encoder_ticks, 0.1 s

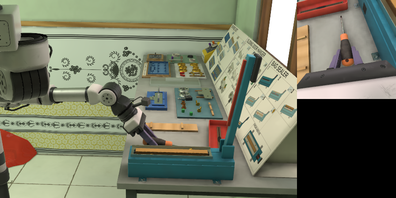R joints -111 67 106 137 122 55 -9, 626 127 850, 62 -24 -75, -35 -94 1, 32. Torso joints 663. Base. Camera 311 -921 1423, 25 90 -36, 96 -27 1
787,2815,3256,3601,3438,2669,1947,32,663,0,0,2048

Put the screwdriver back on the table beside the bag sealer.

787,2813,3273,3592,3448,2669,1950,21,663,0,0,2048
